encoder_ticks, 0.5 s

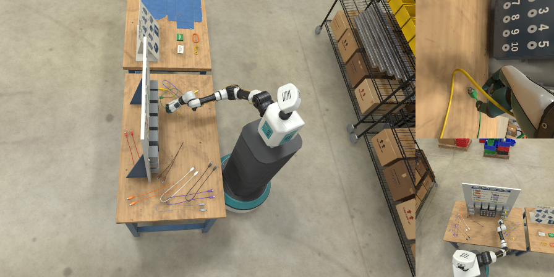R joints 0 48 82 36 -33 -36, 470 -602 41, 25 -56 -79, 91 42 0, 16, tips 15 25 124, 15 69 126, 7 43 74, -10 41 66, -21 39 59. Torso joints 359. Base. Camera 972 517 1968, -30 -35 -88, -88 45 12
2046,2599,2981,2455,1674,1636,16,15,25,124,15,69,126,7,43,74,-10,41,66,-21,39,59,359,0,0,2048

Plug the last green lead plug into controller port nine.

2076,2560,2924,2466,1696,1574,16,16,24,124,15,69,126,6,43,73,-10,41,65,-22,39,58,359,0,0,2048
